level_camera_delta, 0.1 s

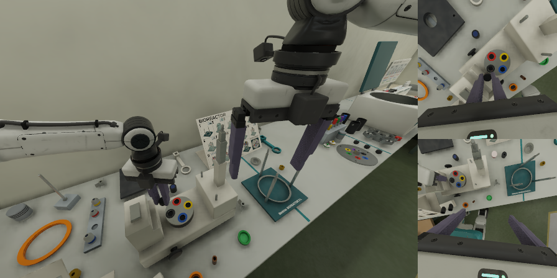R 118 211 200, 0 100 0, 99 0 16, 128. L -152 424 254, 0 100 0, 100 0 -9, 22. Base. Head -9 35. Camera 1371, 0 58 82, 100 0 0

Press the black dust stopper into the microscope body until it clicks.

R500500500 L512532500500501500492 B500500500
